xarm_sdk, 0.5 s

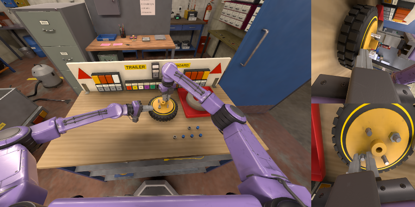R 610 -77 78, 0 0 -100, -45 89 0, 16. L 542 24 67, 38 -85 -36, 15 -33 93, 0. Base. Head -1 48. Camera 127 -1 569, 67 -1 -74, -1 -100 0
right.set_servo_cartesian([610.4, -76.9, 77.6, 179.9, 0.2, -153.3])
right.set_gripper_position(146)
left.set_servo_cartesian([541.8, 23.9, 66.8, 111.3, 0.0, 23.8])
left.set_gripper_position(0)
base.move(0.0, 0.0, 0.0)
head.move(-0.8, 48.1)

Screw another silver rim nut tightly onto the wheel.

right.set_servo_cartesian([609.5, -85.7, 76.3, 179.9, 0.3, -227.3])
right.set_gripper_position(0)
left.set_servo_cartesian([541.8, 23.7, 61.0, 112.2, 0.2, 23.6])
left.set_gripper_position(1)
